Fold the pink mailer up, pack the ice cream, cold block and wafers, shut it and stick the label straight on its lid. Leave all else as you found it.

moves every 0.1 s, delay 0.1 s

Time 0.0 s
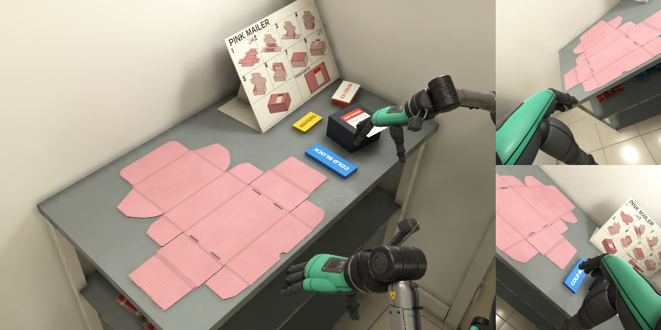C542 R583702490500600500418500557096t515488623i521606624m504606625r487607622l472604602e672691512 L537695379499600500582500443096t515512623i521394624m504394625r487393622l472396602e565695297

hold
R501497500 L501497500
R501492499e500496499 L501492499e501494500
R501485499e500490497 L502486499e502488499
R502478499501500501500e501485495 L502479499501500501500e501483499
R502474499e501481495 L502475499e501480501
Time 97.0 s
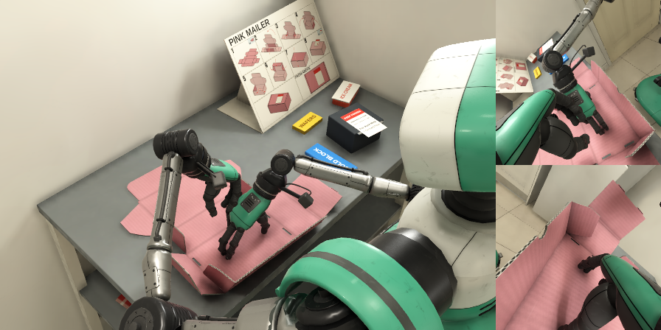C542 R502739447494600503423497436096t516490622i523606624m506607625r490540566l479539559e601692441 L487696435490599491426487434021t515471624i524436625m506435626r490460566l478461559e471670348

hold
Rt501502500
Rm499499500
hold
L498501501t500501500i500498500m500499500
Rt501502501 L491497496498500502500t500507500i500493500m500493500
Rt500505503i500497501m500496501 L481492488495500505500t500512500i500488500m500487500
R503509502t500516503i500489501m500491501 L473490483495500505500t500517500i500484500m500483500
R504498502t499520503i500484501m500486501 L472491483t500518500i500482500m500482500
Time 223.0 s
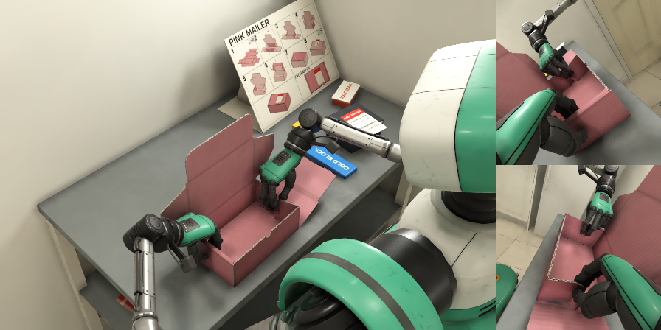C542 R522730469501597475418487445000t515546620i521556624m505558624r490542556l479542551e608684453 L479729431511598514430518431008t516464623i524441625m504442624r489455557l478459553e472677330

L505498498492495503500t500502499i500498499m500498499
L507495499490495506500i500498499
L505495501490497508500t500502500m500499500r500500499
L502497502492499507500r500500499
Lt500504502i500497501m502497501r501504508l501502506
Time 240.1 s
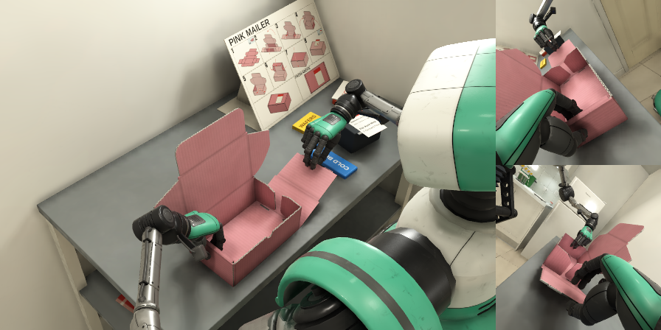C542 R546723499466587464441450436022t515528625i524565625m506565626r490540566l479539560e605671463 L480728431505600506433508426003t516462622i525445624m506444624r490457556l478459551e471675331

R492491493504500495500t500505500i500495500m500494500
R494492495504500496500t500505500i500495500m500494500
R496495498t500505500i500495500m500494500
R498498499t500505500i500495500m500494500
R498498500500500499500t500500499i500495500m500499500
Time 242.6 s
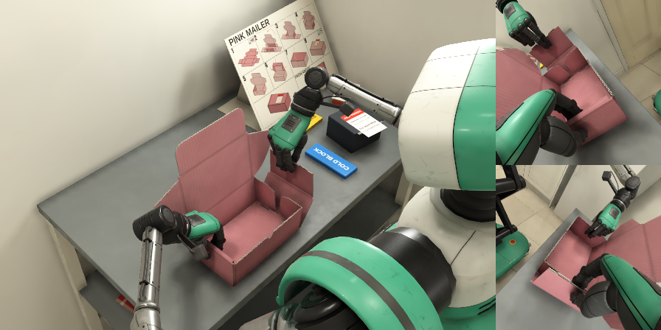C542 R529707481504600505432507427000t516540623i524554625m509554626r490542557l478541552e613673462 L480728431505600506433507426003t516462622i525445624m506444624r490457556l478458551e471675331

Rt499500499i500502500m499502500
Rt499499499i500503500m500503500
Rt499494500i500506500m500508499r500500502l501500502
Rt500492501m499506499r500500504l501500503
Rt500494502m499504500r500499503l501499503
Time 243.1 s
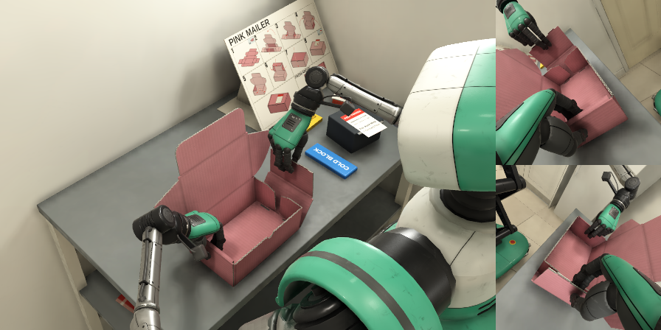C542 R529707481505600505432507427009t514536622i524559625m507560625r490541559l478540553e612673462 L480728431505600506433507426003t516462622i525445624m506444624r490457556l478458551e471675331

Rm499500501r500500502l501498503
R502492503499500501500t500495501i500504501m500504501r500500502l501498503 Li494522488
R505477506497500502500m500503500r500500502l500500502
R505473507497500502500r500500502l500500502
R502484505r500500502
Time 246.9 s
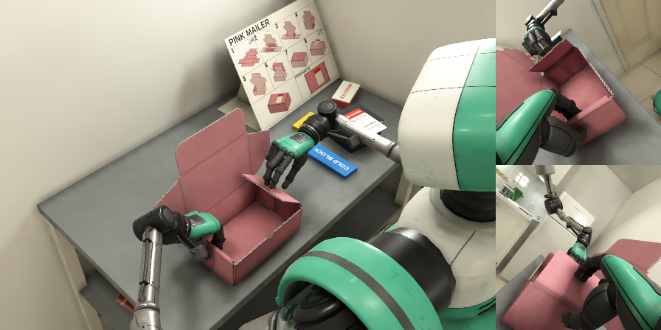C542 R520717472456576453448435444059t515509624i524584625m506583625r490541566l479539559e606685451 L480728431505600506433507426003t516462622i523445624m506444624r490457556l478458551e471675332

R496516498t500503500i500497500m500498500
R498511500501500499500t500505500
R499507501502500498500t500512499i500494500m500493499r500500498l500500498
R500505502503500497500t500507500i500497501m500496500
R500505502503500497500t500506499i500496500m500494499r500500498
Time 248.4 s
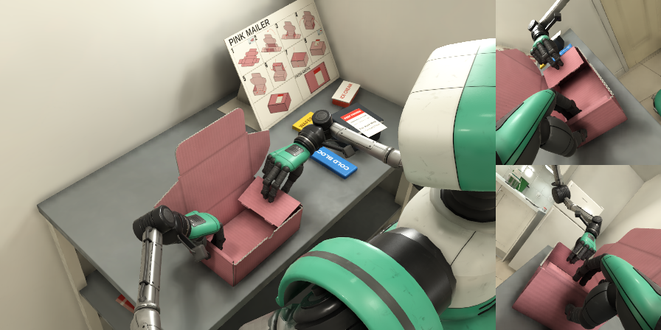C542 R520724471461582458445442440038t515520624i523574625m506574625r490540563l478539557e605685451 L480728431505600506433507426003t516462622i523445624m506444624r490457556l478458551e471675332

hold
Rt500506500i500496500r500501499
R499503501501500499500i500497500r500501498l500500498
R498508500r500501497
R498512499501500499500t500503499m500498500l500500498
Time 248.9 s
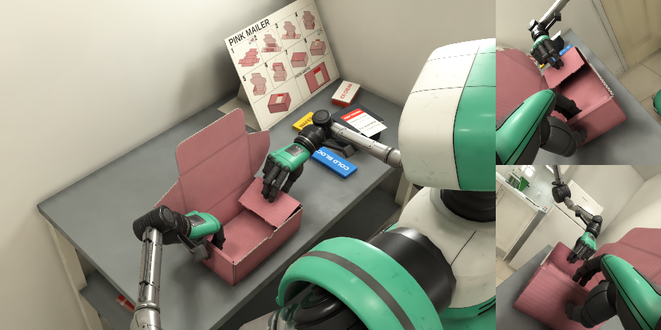C542 R520725471461582459444443439035t515523624i524573625m506573625r490541561l479540555e605685451 L480728431505600506433507426003t516462622i523445624m506444624r490457556l478458551e471675332

R498514499t500500499i500498500
R497514499501500498500t500499500m500500501
R497512499503500497500t501499501i501500500r500500501l500500501
R497512498505500494500t500499501r500499502
R496515497506500493500m500501500r500499503l500500502
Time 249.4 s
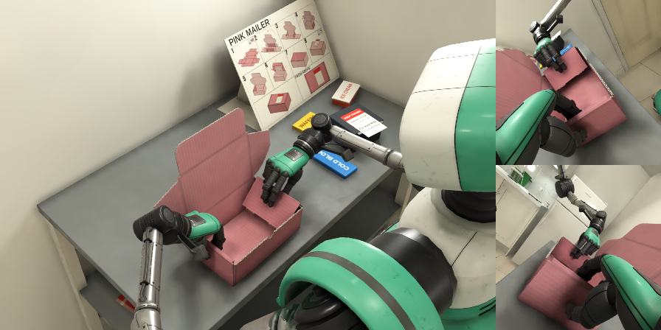C542 R520728471463585463443448437037t515521624i524573625m506573625r490542559l478540555e605686451 L480728431505600506433507426003t515462622i523445624m506444624r490457556l478458551e471675332

R496516497506500491500i499500500r500499504l501499502
R496517496506500490500r500499505
R496517496504499491500t500499500i499501500r500499509l500499504
R496517496502499493500r500499510
R497512497502499492500t500503500i500499500m500499500r500499508
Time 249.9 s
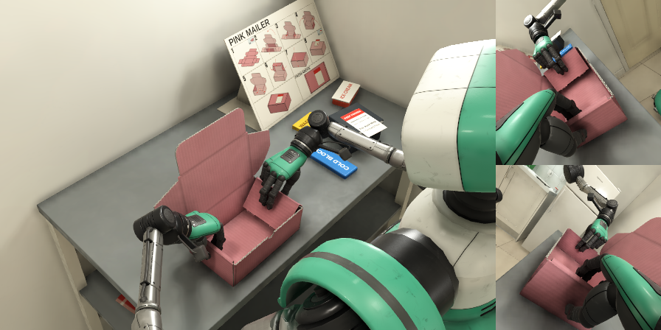C542 R519729471470592473438460432039t515520625i523574625m506574625r491540560l478539559e608686451 L480728431504600506433507426003t515462622i523445624m506444624r490457556l478458551e471675332

R497504497504499490500t500511498i500495499m500495499r499501505l501501500
R496501497507499488500t501522495i499489498m500490497r499502502l501501498
R497500498510499487500t503533488i498483496m499483494r499502499
R498499499511500487500t505542480i498480494m499481492r500501498l501500497
R498499499511500487500i499486495m499487495r500501497
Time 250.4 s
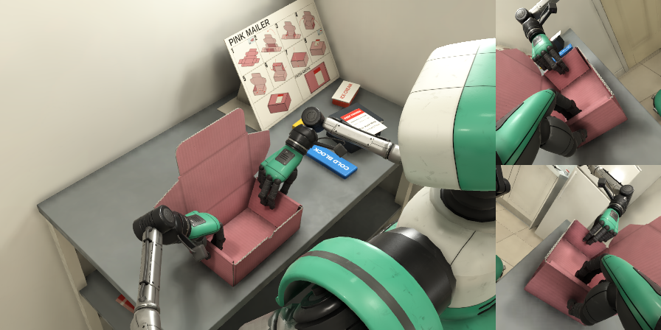C542 R520729472487598488433482428013t515532623i522560622m506560621r490542561l479540557e609684453 L480728431505600506433507426003t515462622i523445624m506444624r490457556l478458551e471675331

R497499499509500490500t506540478i499488496m500490497l501500498
R497500501t505540478i499488496m500490497r500501498l500500498
R498501502497500501500i499487496m500489497r500501498l500500498
R500502503492500506500t505541477i498487496m499489497r500501498l500500498
R500501503488500509500t505541476i498488496m499490497l500501498
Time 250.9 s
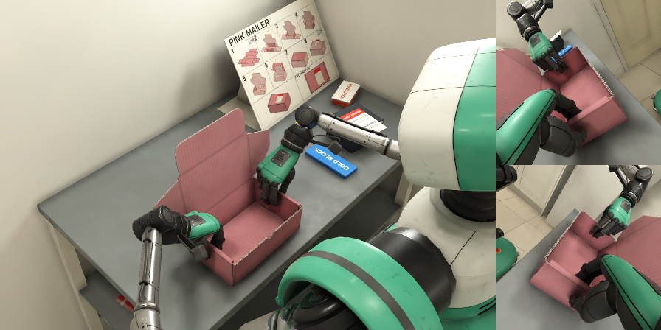C542 R520729473491599492433489427004t516536622i523555622m506555621r490544557l479540554e608683454 L480728431505600506433507426003t515462622i523445624m506444624r490457556l478458551e471675331

R501501503487500511500i498487495m499489496l500501498
R500502503486500512500l500501498
R501503503486501512500i498486494m500487494
R501503503485501512500l500501499
R500503502485501512500i497485493m499486492
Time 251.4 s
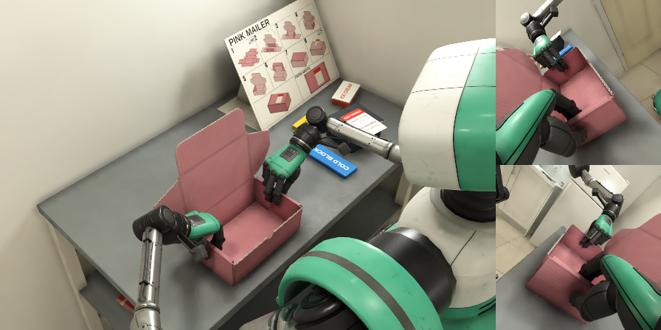C542 R521729473472592472438460432004t516538622i523557624m508557624r490544558l478541552e607685452 L480728431505600506433507426003t515462622i523445624m506444624r490457556l478458551e471675331

R500503501488500509500
R499502500493500505500t504538477i497483492m496484491r500499498
R498501499499500499500
R497500498506500493500e506497504
R496500498511500488500
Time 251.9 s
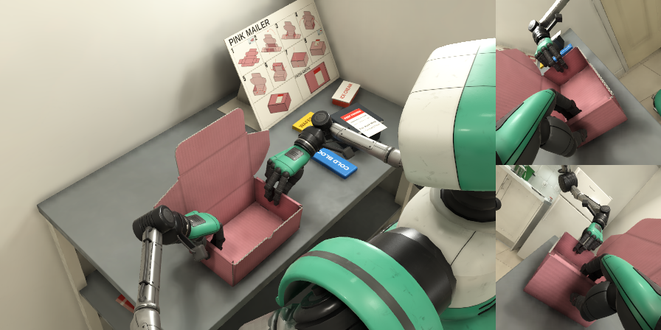C542 R521729473469589467439455435004t515540622i523558624m502558625r490543555l478542551e607685452 L480728431505600506433507426003t515462622i523445624m506444624r490457556l478458551e471675331

R495501497513500487500
R495502496513500487500t505536479i497481491m504482489
R495504496512499487500
R495507496510499488500
R496509497509499490500
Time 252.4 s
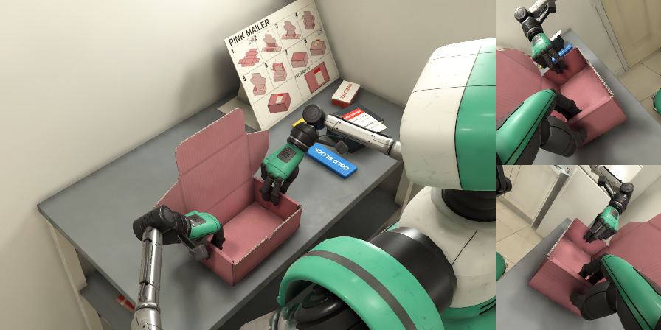C542 R521729473487598488433482428003t515540622i522558624m500558624r491542551l478542551e609682454 L480728431504600506433507426003t515462622i523445624m506444624r490457556l478458551e471675332

R496511497507500492500
R497514498504499493500t506536477m505483490
hold
R498514500500500496500
hold
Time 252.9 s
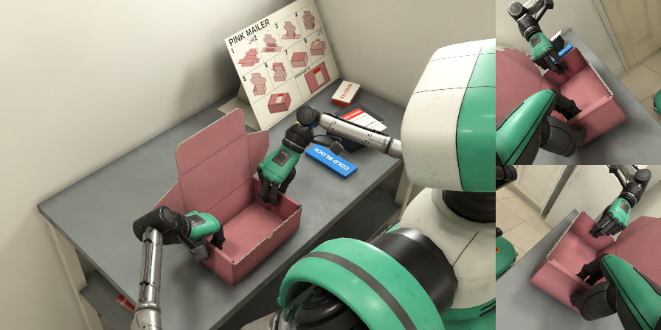C542 R520729473493600496433492427003t515539622i522557623m502557623r490543554l478542551e609682455 L480728431504600506433507426003t515462622i523445624m506444624r490457556l478458551e471675332

Li497520490
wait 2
R497515500
R497515500498499497500
R497512500
R497508500t506535480i499485494m503486493 Lt504472487i499516493m499515492
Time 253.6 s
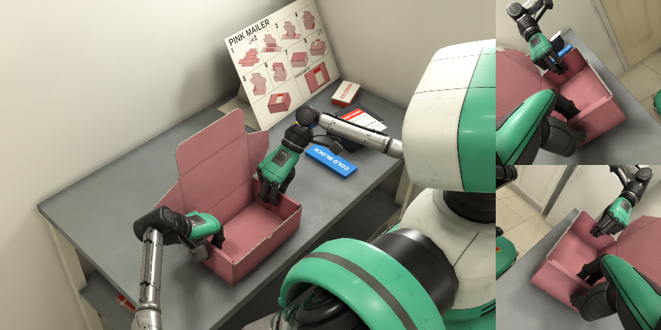C542 R520729473494600496433492426003t515539622i522556623m502557622r490543554l478542551e608682455 L480728431504600506433507426003t515462622i521445624m506444624r490457556l478458551e471675332

R497505500t504529486i499489496m503490495l500500499 L499505501t501490497i500506498m500505498
R497501500t502520492i499493497m502493497 L500502501499501500500t500501500i500499500m501500500
R497499499t500507498i499497499m500497499r500500499l501500500 L499501501i500498500m503499500
R497498499t499500500i499500500m499500500r500500499l500500501 L500500501i499500500m501500500
R498497498t499500500i500501500m498501500 L500498501t500499499i500499500m500499500
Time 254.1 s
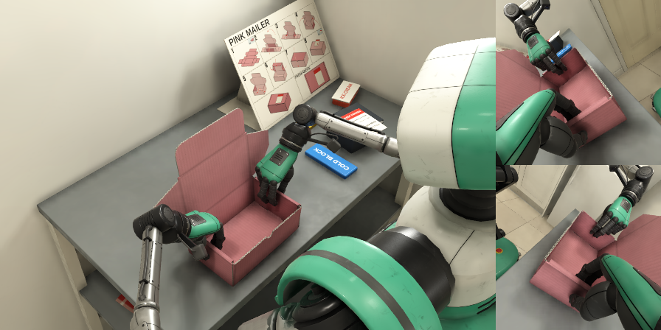C542 R520729473496600495433493426006t515536623i522557624m503557623r490543555l478542551e607681455 L480728431505600505433507426008t515466623i521443624m506443625r490457556l478458551e471675332

R499496499t500500499i500501500m498501500 L501497500t500502499i500497500m500496500
R500497499t500500499i500502500m499502500 L501497500t500506500i501491500m500490500r500502504l500500502
Rt500496499i500505500m499505500r500500501 Lt501506501i502489500m501489500r500501504l501502505
Rt500492500i501508501m502508501r500497503l501499503 Lt501506501i503489500m501491500r500503505l500502503
Rt500492501i501507501r500498505l502498505 Lt501504501i503493500m501497500r500501506l501502505
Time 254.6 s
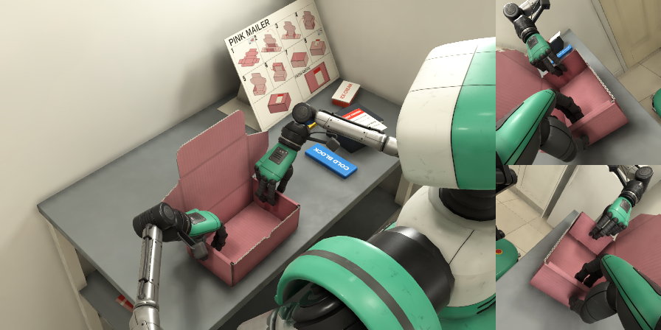C542 R519728473496600494433493426016t515532623i522563624m501563623r490542556l477541552e607681455 L480727431505600505433507426027t515473624i523431625m506431625r490459560l478460555e471675332

Ri501504501m503504501r500497506l501499504 Lt500497500i501500500m500502500r500501505l501501504
Rt500498501i501501501m503501501r500500507 Lt500492499i500505500m500505500r500500502l501501503
Rr500500505l500500502 Lt500491499i499506500l501500500
R501499499m502500501 Lm500504499r500500498l500500499
Rr500500502 Lt501494499i500503500m500504499l500499498
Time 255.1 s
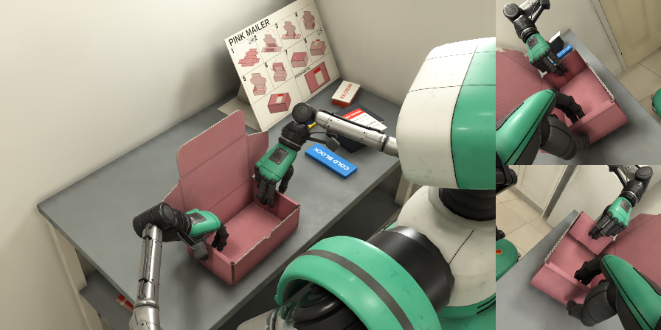C542 R520728473496600494433493426025t515526624i524566625m506567625r490540564l478540557e607681455 L480727431505600505433507426022t515470624i523433625m507433625r490460564l479461558e471675332

Rr500500502l500500502 Lt501493498i500504499m500505498r500499498
Lt501492498i500504499m499505498r500499498l500499498
Lt500491498i499504499m499505499r500500497l500500498
Rl501499501 Lt500495499m500503500r500500497l500499498
Lt500499500i500501500m500502500l500499498
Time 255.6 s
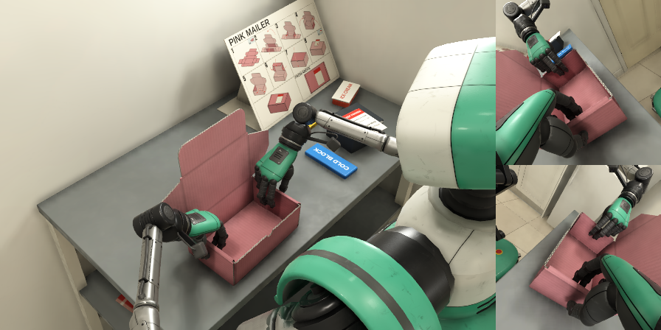C542 R520728473496600494433493426025t515527624i524566625m506567625r490540566l478540559e608681455 L480727431505600505433507426013t515464623i523436624m506437624r490459560l478460555e471675332

Lt500501501m500501500r500499498l500499498
Ri500498500m500498500 L500500500i500501500m500502499
R500502501t500504500i500495500m500495500 L500502500502499498500t501487496i499507498m500508497r500499500l501501500
R500505503500498500500i500495500m500495500 L500503500505498495500t501485495l501501501
R500507503i500495500m500495500 L500504499509498491500t501483494i499508498m500509497
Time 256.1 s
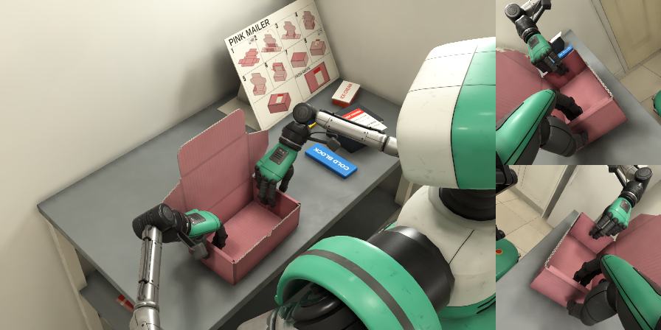C542 R520729473496600494433493426018t515529624i524562626m506563626r490540565l479539560e607681455 L481728431507599508434511426007t515461622i523440624m506440624r490458559l479459554e471675331

R500507502t500503501i500495500m500494500 L498502498512499489500i499507498m499507497
R500509501500500500500t500499500i500495500m500495500 L497503497513500488500t501486495m499507497
R501510501i500494500m500494500 L496504497513500488500t502485495i499507498m499508497
R501510501i500494500m500494500 L496504498512499489500t502485494i499509497m500509496
Ri500494500m500494500 L496504498511499489500t502484494i499511497m500511495
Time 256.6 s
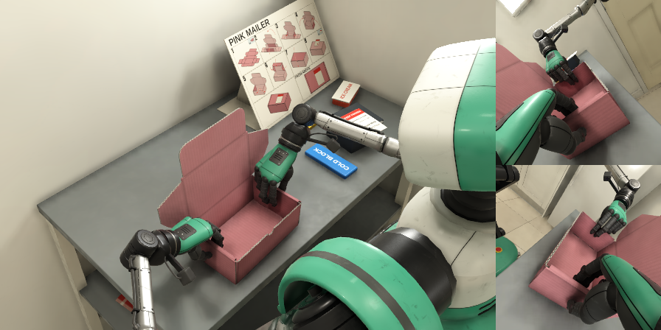C542 R519729474494600495435492425012t515528624i524555626m506555626r490541563l479539559e606681455 L480728431525592529439538431005t515459622i523439624m506440625r490458560l479460554e476681325

Rt501509498i499497498m500497498r500500503 L497503499508500492500i499513496m500513494e505506497
Rt502525492i497491495m499492494r500500501l500501498 Lt502484493i498514495m499515493
Rt505539482i496485491m498486489r500500499l501500497 L499501501496500503500
Rt506544476i496482490m498483488r500501498l501500497 L501501501490500508500t502482492i498516494m498515492l500500499
Rt506543477i497483491m498484490r500501498l501500498 L501501502488500511500
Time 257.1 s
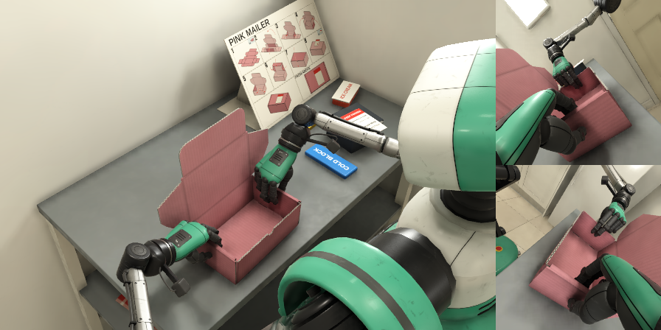C542 R519730474494600496435493424003t515531624i521550623m507550623r490543561l479539557e606681455 L480728431526592530439540431004t515458622i523439625m506440625r490458559l479460554e475681325

Rt506543477i497482491r500501498l501500498 L501502503487501511500t502480491i498516494m499516491r499500499
Rl500500498 L501504502487500511500
Rm498483490r500500498l500500498 L501506502487500510500t502478489m500516491l500499500
Rl500500498 L501509502489500509500t503476489i497515494m499516492
L501511502491501507500t503475488i497516494r500499500l500499500
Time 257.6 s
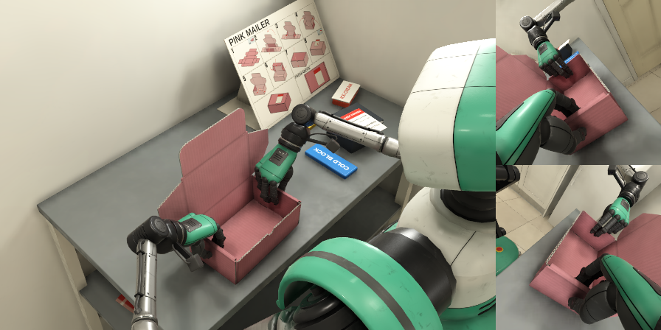C542 R519730474495600495434493425003t515533623i523550624m506551623r490544558l479539554e606681455 L481728431509599512435515426003t516459622i524441624m507441624r490458558l478459553e471676329

Rr500500498l500501498 L500513500494501504500t503474487m498516492
L499516500495500503500t504470484m500515493r500500499l500500499
L499517500t505469483i498515493m500515492r500500499
L499518500
Rl500501499 Lt505468482i497516493m498516492
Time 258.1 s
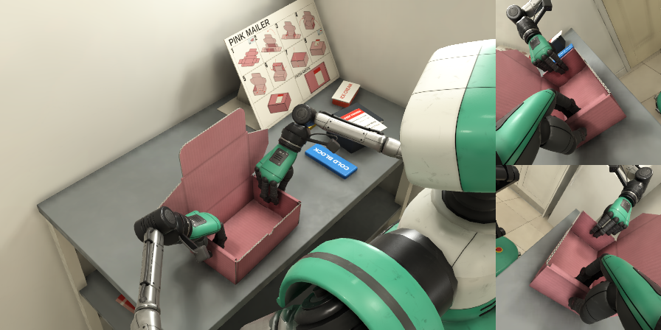C542 R520730474494600495434493425003t515533623i523550624m506551623r490544556l478540552e606681455 L481729431504600507434508425003t516460622i524442624m506442623r490457557l478459552e471675331

L499518499t505467481i497516493
Lt505466480i497517493m499517492
hold
Lt505465478i497518492m499518491r500500499l501500499
L500517499496499500500
L502514500493498503500
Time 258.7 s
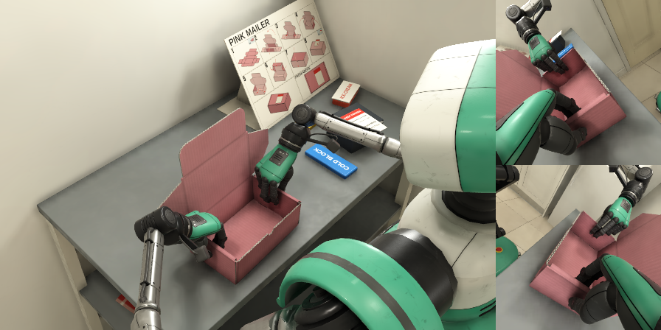C542 R520730474494600495434493425003t515533623i523550624m506551623r490544556l478541551e606681455 L481729431504600506434507425003t516460622i524442624m501442624r490457556l478459551e471675332

L502512502490498507500
L502512502489499508500
L502512502489499508500
L502512502489500508500
L502512501490500508500
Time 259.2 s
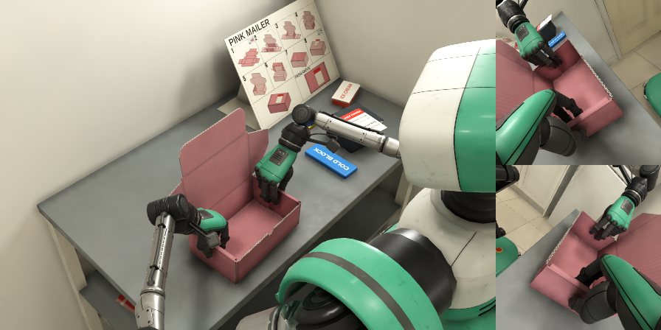C542 R519730474495600495434493425003t515533623i523550624m506551623r490544556l478541551e606681455 L481729432492599492435488425003t515462622i523444623m500443623r490457556l478459551e470672338

L501512500493500505500
hold
Lt506461477m505515492l500499500
hold
hold
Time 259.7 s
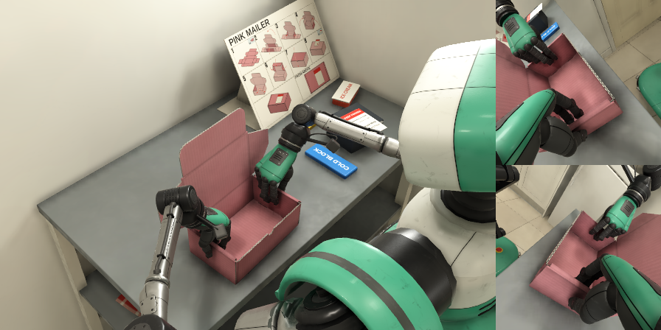C542 R519730474495600495434493425003t515533623i523550624m506551623r490544556l478541551e606681455 L481729432487598487436482425003t515463622i523445623m507444623r490457556l478458551e470672341

Rt506542477m499484491l500501500
Rt504537481i496484491m499486492 Lt505465482i497513495m497514493
R501507502500499499500t501517495i498493497m500494497 L500511498500500498500t501484494i499505498m498506497
R501506504t500499500i500501500m501500500l500499500 L500511498502500496500t500501500i500499500m499500500
R501505504500499499500t500499500i500501500m500501500 L499510498505500494500m499499500
Rt500498500i500501500m500501500 L499508498508500492500t501501499i500498500m500497500
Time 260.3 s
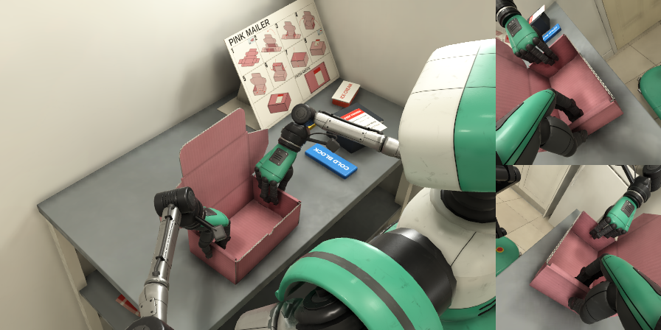C542 R520730474495600495435493424006t515532624i523552625m507553624r490544556l478541551e606681455 L482730432491599490436486425006t515465623i523444623m508444623r490457556l478458551e470673338

R502504503t500498500i500501500m499501500 L498507497510500490500t501500499i500498500m501497500
Rt500496500i500504500m500504500r500499501 L497508497511499489500
Rt500496500i500510500m500510500r500497505l501498502 L496511496508499491500i500501500
R501504503499500499500t500499501i500511500m500511500r500498505l501499505 L495513496505499494500t501495499i500502500r500502500
Rt500502501i500508501m500507501r500497509l501499504 L495515495502499496500
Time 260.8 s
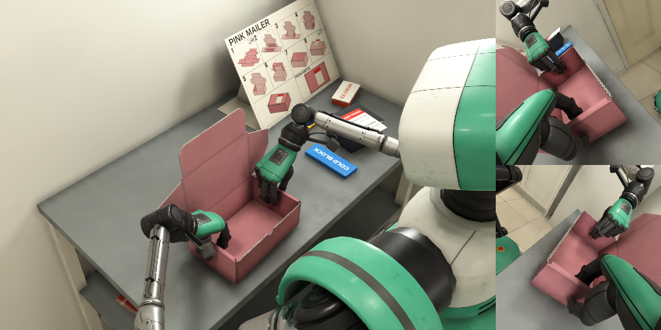C542 R520730475495600496436493424017t515527624i523559625m506560624r490543558l478540552e606681455 L482730433504600507434508425014t515471623i523443623m509441623r490456556l478458551e471676332

Ri501502501m500502501l501500503 Lt501492498
Rr500496510 L495515495t501491498
Rr500498509l500500502 Lt500490497r501503500
Rr499499509 Lt501488497
Rr499501508l500500502 Lt501487496r501503499
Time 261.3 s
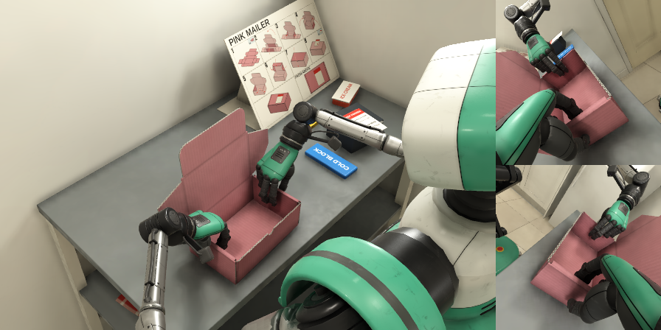C542 R520729475494600495436492424019t515530625i524564626m506564625r490538565l479539557e606681456 L482730433504600509434510426014t516471623i523444623m509441623r490456556l478458551e472676332

Rr499502507l500500502 Lt501485496r500503499
Rt500498500i500502500m500502500r500503507 L496513495t500489497i500495501m499496501r500505503l501502502
L496508496t500490498i501493502m498495502r500504505l500501503
R498507499t500496500i500504500m500504500 L497503497t500493498i501491502m498493502r500505509l500501504
R498504499498499498500l501500501 L497499497t500494499i500493502r500504507l500501503
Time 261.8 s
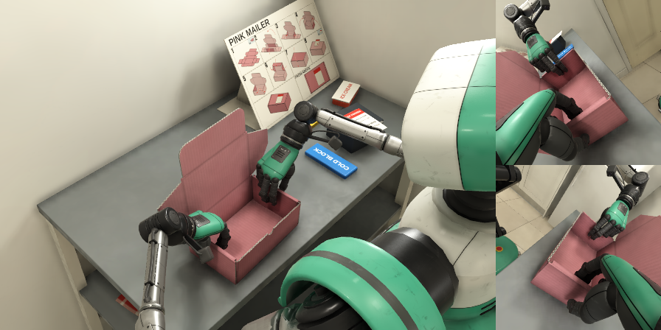C542 R520729475493600495435492424022t515528625i524565626m506566625r490539567l478539559e606681456 L482729433504600508434509425017t515470623i524439624m508437624r490459558l478459553e471676332

R498500499497499499500t500497500i500503500m500503500 L497495498500498497500t500496500i500494501m499495501r500504506l501502504
R498495500496499500500 L497493499501499497500t500498500r500503507
R499493500497500501500r500502502 L499491500t500501500r500501506l501501504
R500494500498500501500r500501499 Lt500503501r500498501l500500502
Rr500500495 Lt500506501r500496498
